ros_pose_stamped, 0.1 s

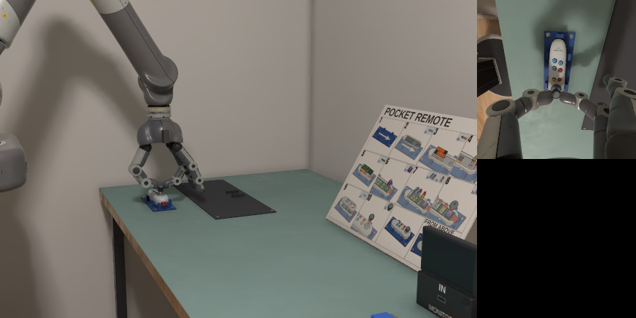R 497 141 53, -1 -1 -100, 100 -3 -1, 9, tips 0 -18 158, 30 95 176, 0 15 161, -30 95 176. Camera 79 -1279 404, 40 90 -19, 91 -41 -1
pose: {position: {x: 0.4968, y: 0.1412, z: 0.0535}, orientation: {x: 0.718, y: 0.696, z: -0.006, w: 0.002}}
gripper: {position: 0.0094}
thumb: {thumb_x: 0.0000, thumb_y: -0.0178, thumb_z: 0.1579}
index: {index_x: 0.0303, index_y: 0.0951, index_z: 0.1763}
middle: {middle_x: 0.0000, middle_y: 0.0149, middle_z: 0.1610}
ring: {ring_x: -0.0303, ring_y: 0.0951, ring_z: 0.1757}

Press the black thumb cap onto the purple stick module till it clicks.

pose: {position: {x: 0.4969, y: 0.1413, z: 0.0494}, orientation: {x: 0.718, y: 0.696, z: -0.006, w: 0.002}}
gripper: {position: 0.0000}
thumb: {thumb_x: 0.0000, thumb_y: -0.0089, thumb_z: 0.1529}
index: {index_x: 0.0303, index_y: 0.0949, index_z: 0.1764}
middle: {middle_x: 0.0000, middle_y: -0.0001, middle_z: 0.1527}
ring: {ring_x: -0.0303, ring_y: 0.0947, ring_z: 0.1759}
